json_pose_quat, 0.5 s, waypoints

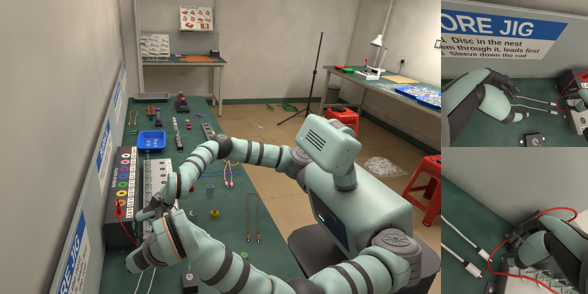R 727 -114 85, 1 2 -100, 95 -30 0, 21, tips 13 23 105, 20 56 105, 5 56 105. L 730 106 235, -23 -74 -63, -86 -15 49, 29, tips 12 -18 105, 20 -61 105, 5 -60 106. Base. Camera 733 609 747, -27 -85 -45, -96 28 5
{"right": {"position": [0.727, -0.114, 0.085], "rotation": [0.007, -0.805, -0.593, -0.009], "gripper": 0.021, "thumb": [0.013, 0.023, 0.105], "index": [0.020, 0.056, 0.105], "middle": [0.005, 0.056, 0.105]}, "left": {"position": [0.730, 0.106, 0.235], "rotation": [0.411, 0.749, -0.505, 0.122], "gripper": 0.029, "thumb": [0.012, -0.018, 0.105], "index": [0.020, -0.061, 0.105], "middle": [0.005, -0.060, 0.106]}, "base": [0.000, 0.000, 0.000]}

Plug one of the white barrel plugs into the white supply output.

{"right": {"position": [0.740, -0.071, 0.050], "rotation": [0.009, -0.803, -0.596, -0.011], "thumb": [0.013, 0.023, 0.104], "middle": [0.006, 0.056, 0.105]}, "left": {"position": [0.731, 0.108, 0.235], "gripper": 0.030}, "base": [0.000, 0.000, -0.001]}
